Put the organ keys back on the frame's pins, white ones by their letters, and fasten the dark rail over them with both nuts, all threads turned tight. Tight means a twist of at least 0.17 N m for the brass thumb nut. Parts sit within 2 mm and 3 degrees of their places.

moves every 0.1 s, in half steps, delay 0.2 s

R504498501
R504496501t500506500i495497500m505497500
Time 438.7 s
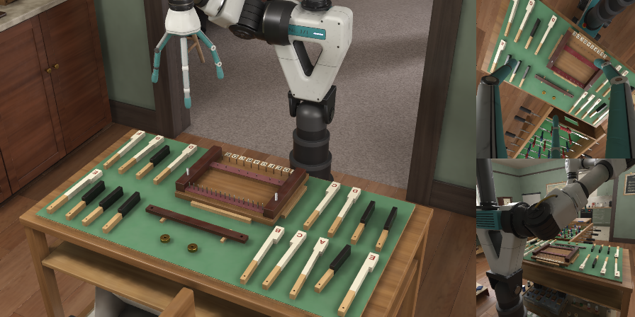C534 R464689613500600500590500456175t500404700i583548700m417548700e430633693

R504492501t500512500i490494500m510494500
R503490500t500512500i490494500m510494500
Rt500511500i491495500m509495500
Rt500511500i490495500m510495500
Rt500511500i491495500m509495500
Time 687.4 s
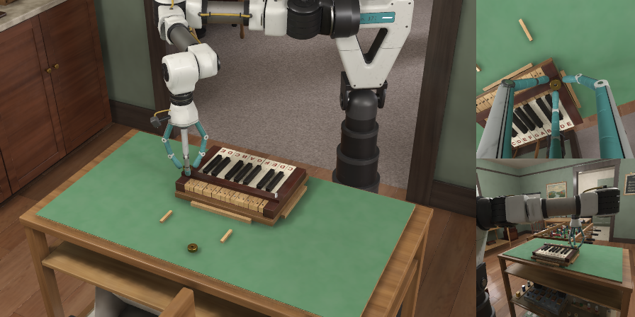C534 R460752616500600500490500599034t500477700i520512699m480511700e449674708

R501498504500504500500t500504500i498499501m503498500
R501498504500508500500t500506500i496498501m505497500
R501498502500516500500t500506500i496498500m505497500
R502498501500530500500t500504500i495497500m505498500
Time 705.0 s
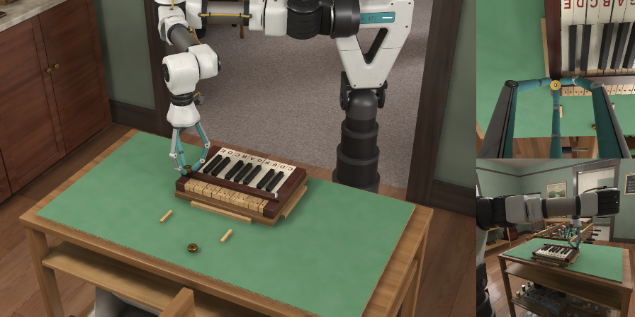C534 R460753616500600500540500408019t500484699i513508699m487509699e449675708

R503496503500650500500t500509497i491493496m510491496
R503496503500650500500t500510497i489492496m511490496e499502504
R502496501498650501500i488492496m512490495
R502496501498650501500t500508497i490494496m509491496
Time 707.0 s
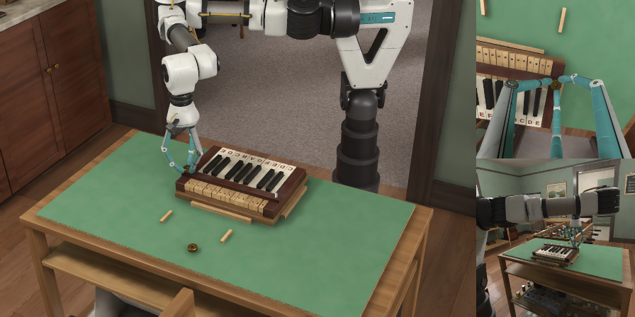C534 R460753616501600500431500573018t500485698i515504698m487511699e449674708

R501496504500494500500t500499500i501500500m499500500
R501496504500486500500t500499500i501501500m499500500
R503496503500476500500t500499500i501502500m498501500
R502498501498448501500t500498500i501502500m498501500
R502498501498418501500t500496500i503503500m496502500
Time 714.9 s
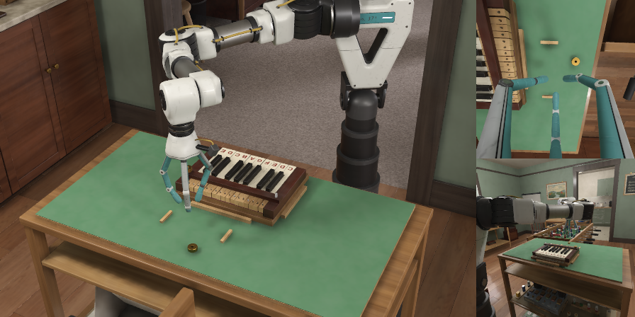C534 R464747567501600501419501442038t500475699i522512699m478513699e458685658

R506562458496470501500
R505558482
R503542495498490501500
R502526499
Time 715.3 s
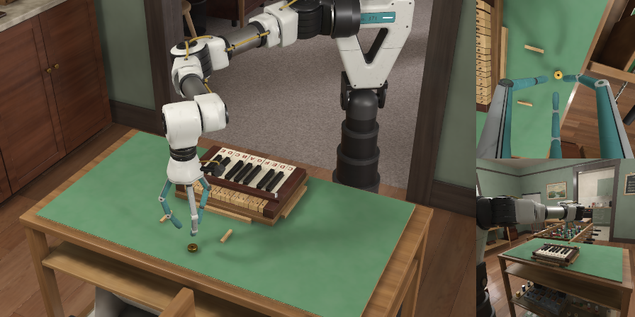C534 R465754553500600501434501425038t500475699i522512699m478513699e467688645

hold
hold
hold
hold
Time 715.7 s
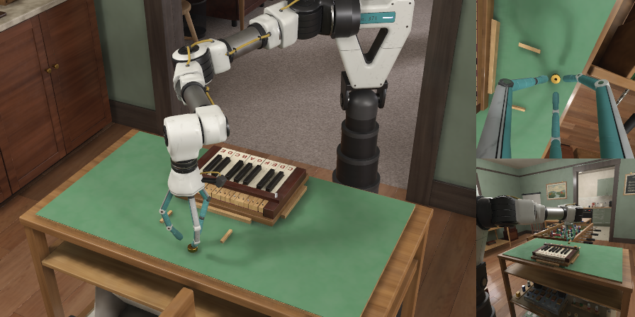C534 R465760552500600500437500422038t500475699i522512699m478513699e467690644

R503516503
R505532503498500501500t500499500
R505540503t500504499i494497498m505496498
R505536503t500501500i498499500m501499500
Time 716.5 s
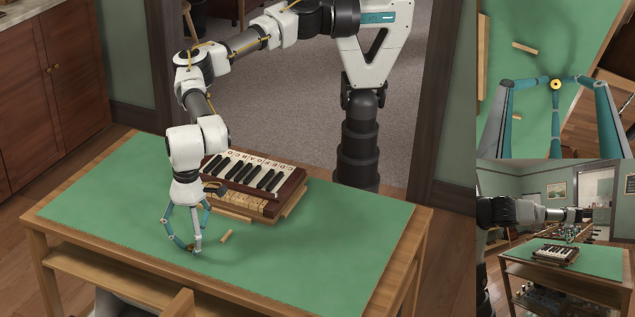C534 R466767552500600500437500422031t500477700i518511700m481511699e467692645

Rt500506498i493496498m507496498
Rt500499501i501501501m499501501
Rt500504499i494497499m506497499
Rt500509497i488493496m512493496
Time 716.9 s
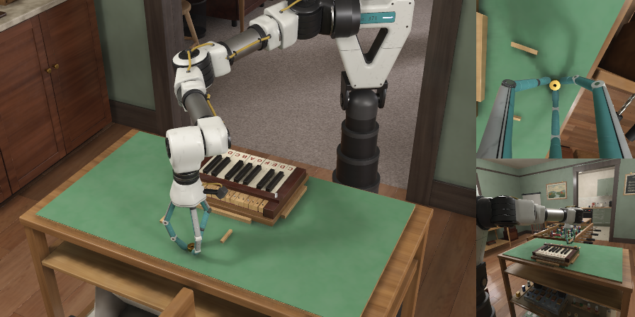C534 R466768552500600500437500422021t500482698i514508698m485508698e467693645

Rt500512496i485491494m515491494
hold
hold
R503476503500498500500i486493495
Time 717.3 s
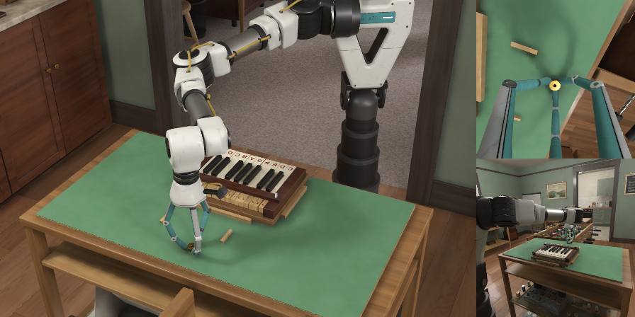C534 R466768552500600500437500422019t500483698i513507698m486508698e467693645

R503452503500494500500
R508420506500482500500
R516400510500472500500e494462502
R536392522500462500500e488462510
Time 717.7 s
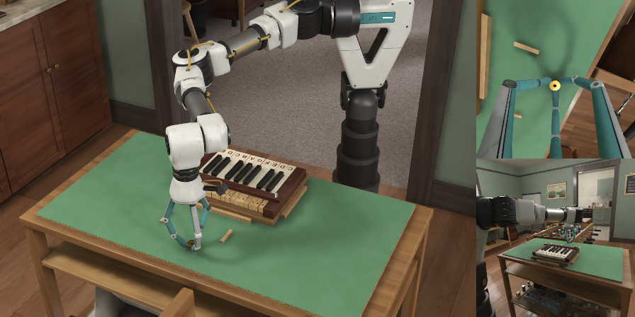C534 R466765552500600500438500421019t500483698i513507698m486508698e467692645

R557398537500458500500
R583424554500454500500
R600452566500454500500
R612478572502452501500
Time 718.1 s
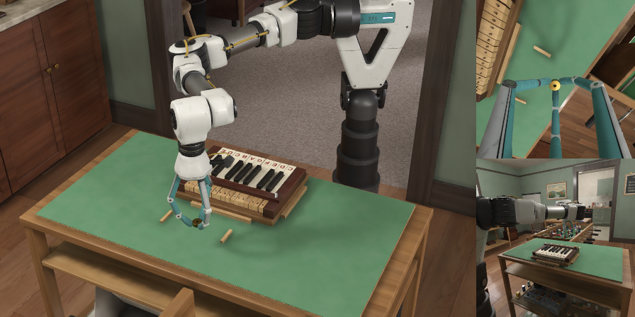C534 R471750555500600499455499411019t500483698i513507698m486508698e465687647

R617490575502452499500
R620496576502452499500
R620496576502452499500
R618498577502454499500e491498517
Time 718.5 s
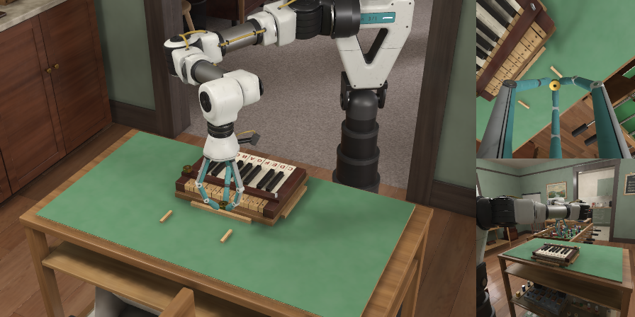C534 R488746565499600499479499402019t500483698i513507698m486508698e461686653

R615498576502454499500e496496507
R607498570502458499500
R594500561502462499500
R575504548501470498500
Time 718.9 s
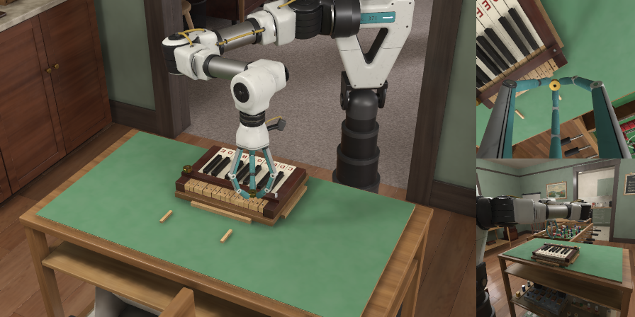C534 R505746577499600499504499400019t500483698i513507698m486508698e460686656

R555510536501478498500
R534510523
R519508513
R508504506
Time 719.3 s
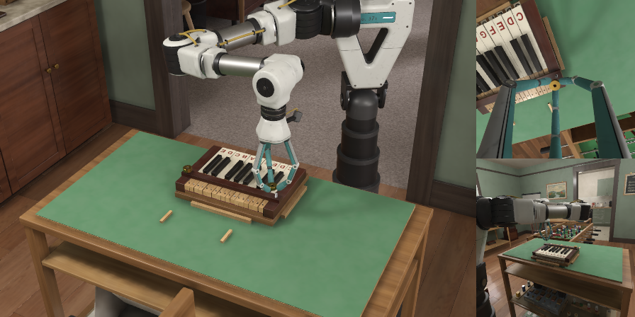C534 R517747584500600500520500402019t500483698i513507698m486508698e460686655

hold
hold
hold
R502498501
R502500501
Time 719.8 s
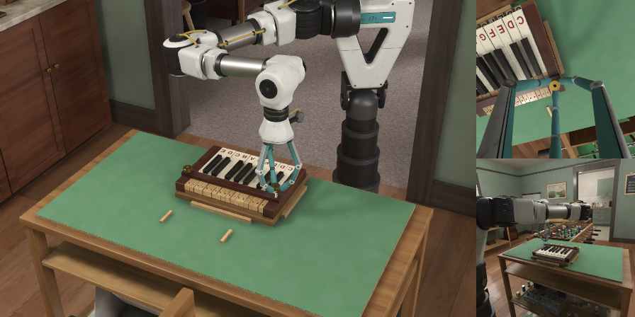C534 R518748585500600500521500402019t500483698i513507698m486508698e460686655

R504502501
R506504500
R507504502
R507506502
R505506503
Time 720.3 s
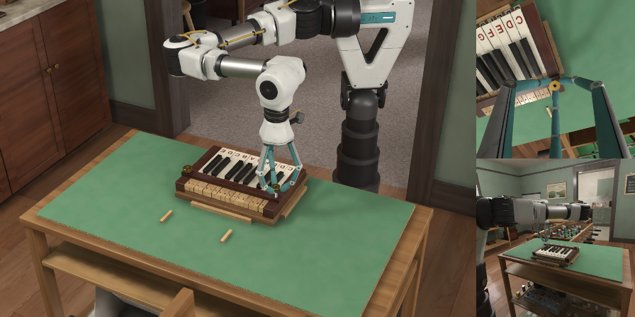C534 R518749585500600500521500402019t500483698i513507698m486508698e460687655

R502510501
R502510501t500509498i485493495m515491494
R501512502
R503510503
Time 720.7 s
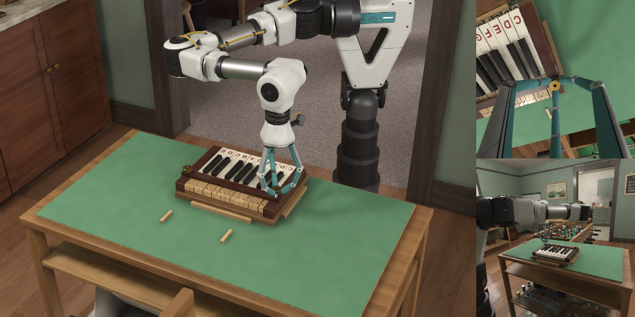C534 R519750585500600500521500402019t500483698i513507698m486508698e460687655

hold
R502502501
hold
R503498503
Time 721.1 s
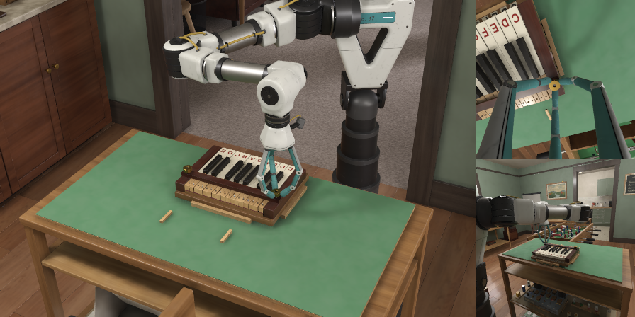C534 R519752585500600500521500402019t500483698i512508698m485507698e460688655

Rt500510497i487493495m516493494
hold
R503498503501504502500
R502498501501522502500t500508497i488493495m515493494
R502498501500546500500t500508498i489494495m514493495
R502498501498580501500t500507498m513493495
R501498502498608501500i489495496e497498505
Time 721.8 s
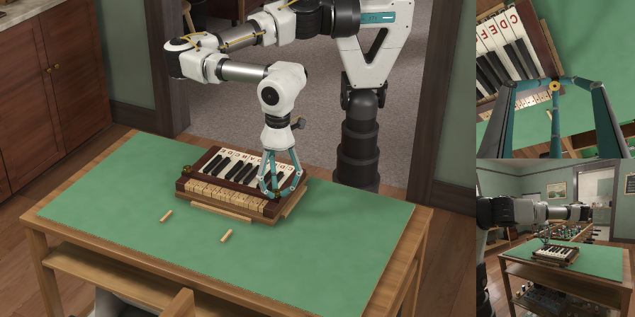C534 R519752585500600500516500401019t500483698i512507698m486508698e461688655

R501498502500628500500
R501498502500636500500
R501498502499640498500
R501498502498640501500
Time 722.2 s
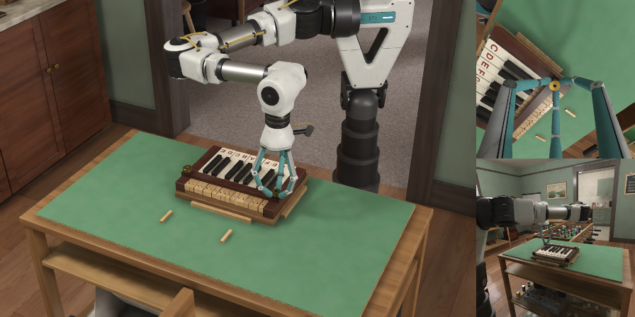C534 R518752584500600500461500408019t500483698i513507698m486509698e461688655

R501498502498640501500e494498508
R501498502500640500500
R501498502499642498500m511492496
R501498504499634498500
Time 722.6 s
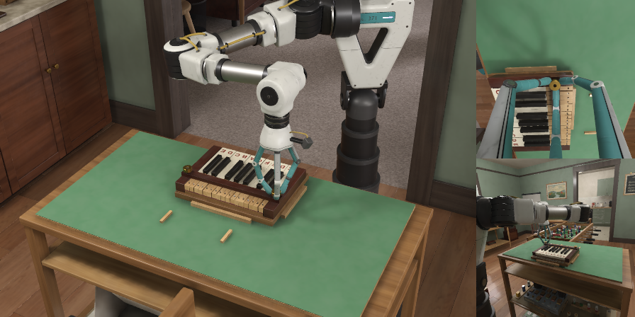C534 R518752584499600500409499458019t500483698i513507698m487509698e461688655

R503498503498600501500
hold
R502498501500526500500
hold
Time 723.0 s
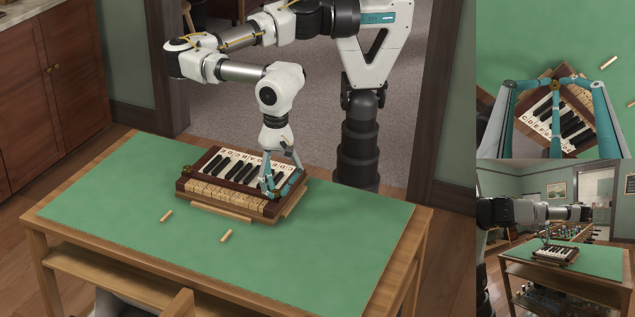C534 R518752585500600500403500522019t500483698i513507698m487509698e460688655

hold
hold
R502498501500496500500t500505499i491497497m508493497
R502498501500492500500t500502500i497499499m503498499
R502498501501484502500t500499500i501500500m500501500
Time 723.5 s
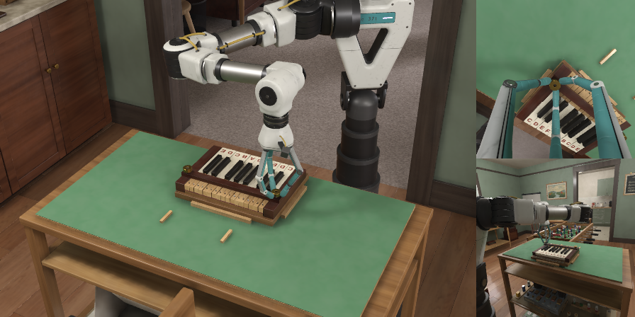C534 R518752585500600500404500529019t500483698i513508698m486509698e460689655

R502498501501472502500t500499500i501500500m499501500
R502498501500436500500t500498500i502501500m499501500
R503498503500400500500t500497500i502501500m498501500e497496505
R503496503500372500500i502501500
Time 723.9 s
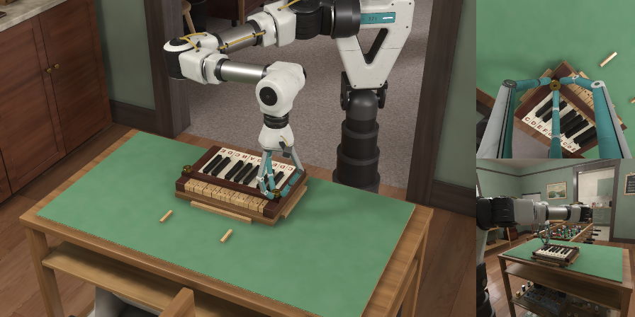C534 R518752584500600500402500522022t500482699i514509698m485509698e460689655

R503496503500360500500t500499500
R502498501500354500500t500499500i503501500m498501500
R501498502500352500500t500498501i503502501m498501501
R501498502500352500500i503502501m498501501e495492506
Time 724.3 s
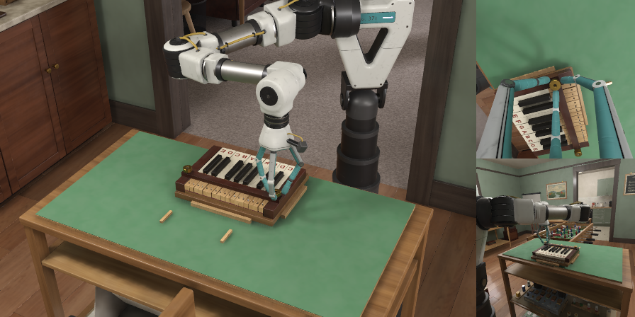C534 R518752585500600500406500465027t500479699i516510699m483510699e460688655

R501496504500352500500
R503496503500350500500m499500500
R502496501500350500500
R502498501500350500500
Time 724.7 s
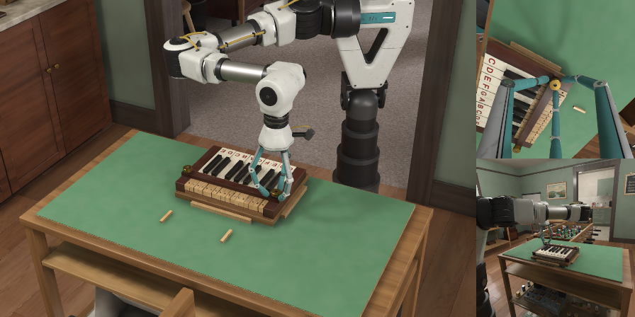C534 R518752585500600500459500409033t500477700i520511699m481512699e460688655

R502498501501352502500
R502498501501352502500
R502496501500350500500e499496502
R503496503500350500500
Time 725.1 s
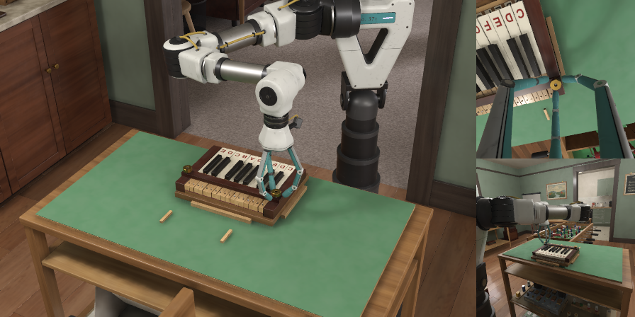C534 R518752585500600500537500407033t500477700i520512699m480512699e460688655

R503496503500350500500
R503498503500352500500
R502498501500352500500
R502498501500352500500e499498502
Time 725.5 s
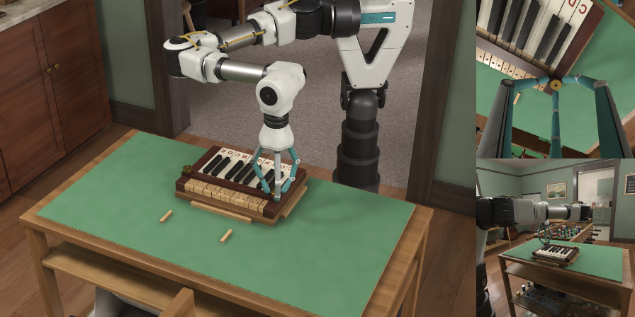C534 R518752585500600500592500461033t500477700i520512699m480512699e460687655

R502496501500350500500
R503496503498350501500
R503498503498350501500
R503498503499350502500
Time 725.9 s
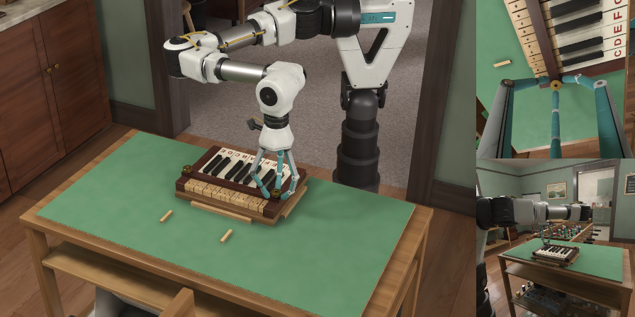C534 R518752585500600500592500538033t500477700i520512699m480512699e460687655

R502498501501352502500e497494503
R502496501501352502500
R502496501500352500500
R501498504500350500500
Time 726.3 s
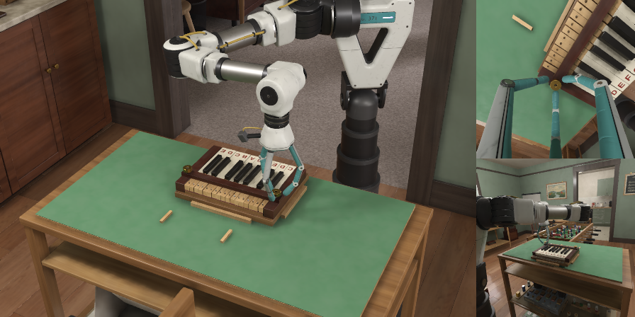C534 R518752585500600500537500593033t500477700i520512699m480512699e460688655

R501498504500358500500
R503498503500394500500
R502498501
hold
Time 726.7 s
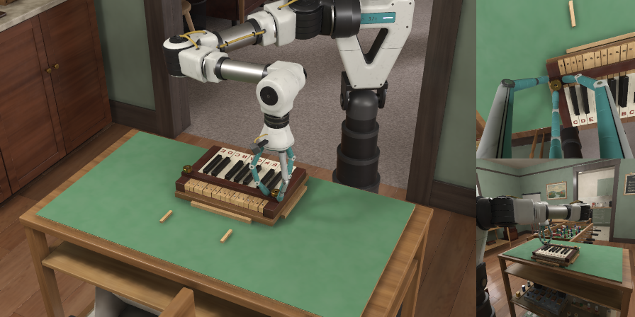C534 R518752585500600500460500592033t500477700i520512699m480512699e460687655

hold
hold
hold
R503496503500502500500t500503500i498499500m502499500
